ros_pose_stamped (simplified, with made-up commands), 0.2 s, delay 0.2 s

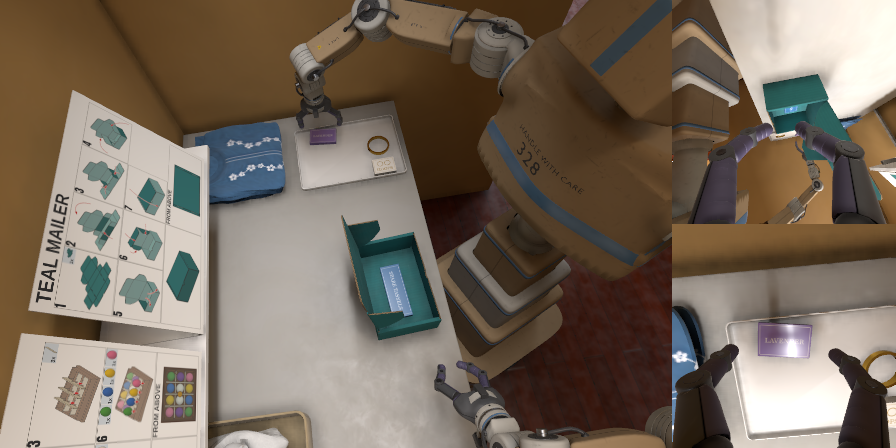R 291 -658 880, -9 -15 -98, -86 51 0, 106, tips 0 -62 146, 0 61 146. L 430 166 978, -13 -70 -70, 92 -34 17, 26, tips 0 21 146, 0 -21 147. Base. Camera 643 197 1942, -17 -43 -89, -85 52 -9
right_pose: {position: {x: 0.2911, y: -0.6583, z: 0.8795}, orientation: {x: 0.492, y: -0.866, z: 0.043, w: 0.076}}
right_gripper: {position: 0.1062}
right_thumb: {thumb_x: 0.0000, thumb_y: -0.0618, thumb_z: 0.1462}
right_index: {index_x: 0.0000, index_y: 0.0610, index_z: 0.1464}
left_pose: {position: {x: 0.4299, y: 0.1665, z: 0.9785}, orientation: {x: 0.776, y: 0.498, z: -0.266, w: 0.282}}
left_gripper: {position: 0.0258}
left_thumb: {thumb_x: 0.0000, thumb_y: 0.0213, thumb_z: 0.1462}
left_index: {index_x: 0.0000, index_y: -0.0210, index_z: 0.1467}
base: {forward: 0.0000, left: 0.0000, turn_left: 0.000}

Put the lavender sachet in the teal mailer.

right_pose: {position: {x: 0.2933, y: -0.6556, z: 0.8303}, orientation: {x: 0.489, y: -0.868, z: 0.042, w: 0.077}}
right_thumb: {thumb_x: 0.0000, thumb_y: -0.0619, thumb_z: 0.1462}
right_index: {index_x: 0.0000, index_y: 0.0614, index_z: 0.1463}
left_pose: {position: {x: 0.4304, y: 0.1663, z: 0.9781}, orientation: {x: 0.775, y: 0.498, z: -0.266, w: 0.282}}
left_thumb: {thumb_x: 0.0000, thumb_y: 0.0212, thumb_z: 0.1463}
left_index: {index_x: 0.0000, index_y: -0.0213, index_z: 0.1470}
